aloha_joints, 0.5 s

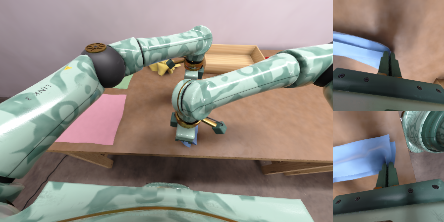R joints 101 20 -102 128 110 -97 56, 338 -44 74, 4 0 -100, -99 13 -4, 3. L joints 95 -10 -92 49 122 -106 -5, 553 -68 71, -5 2 -100, 99 -12 -5, 3. Torso joints 260. Base. Camera 169 4 481, 54 3 -84, 6 -100 0
[1.657, -0.172, -1.608, 0.852, 2.123, -1.847, -0.082, 0.03, 1.771, 0.347, -1.783, 2.235, 1.922, -1.702, 0.984, 0.03, 0.260, 0.000, 0.000, 0.000]

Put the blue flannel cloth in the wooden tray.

[1.733, -0.225, -1.567, 0.781, 2.200, -1.942, -0.048, 0.03, 1.889, 0.416, -1.724, 2.291, 2.082, -1.714, 0.942, 0.03, 0.260, 0.000, 0.000, 0.000]
